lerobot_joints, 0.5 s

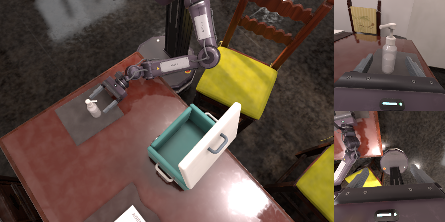R joints 151 0 -105 86 -84 62 170, 372 57 369, 0 0 -100, 0 -100 0, 110. L joints 28 57 -62 101 37 -32 -125, 643 294 73, 99 9 -13, 9 -100 0, 85. Torso joints 631. Camera 684 770 997, -26 -26 -93, -77 64 3
{"right_j1.pos": 151.0, "right_j2.pos": 0.4, "right_j3.pos": -104.5, "right_j4.pos": 85.7, "right_j5.pos": -83.9, "right_j6.pos": 61.6, "right_j7.pos": 170.4, "right_grip.pos": 100, "left_j1.pos": 27.7, "left_j2.pos": 57.1, "left_j3.pos": -62.3, "left_j4.pos": 101.1, "left_j5.pos": 37.5, "left_j6.pos": -31.7, "left_j7.pos": -125.4, "left_grip.pos": 77, "t1.pos": 631.0}

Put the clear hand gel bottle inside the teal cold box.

{"right_j1.pos": 151.0, "right_j2.pos": 0.4, "right_j3.pos": -104.4, "right_j4.pos": 85.8, "right_j5.pos": -83.9, "right_j6.pos": 61.6, "right_j7.pos": 170.5, "right_grip.pos": 100, "left_j1.pos": 30.7, "left_j2.pos": 52.5, "left_j3.pos": -61.6, "left_j4.pos": 93.4, "left_j5.pos": 33.4, "left_j6.pos": -29.2, "left_j7.pos": -123.7, "left_grip.pos": 58, "t1.pos": 631.0}
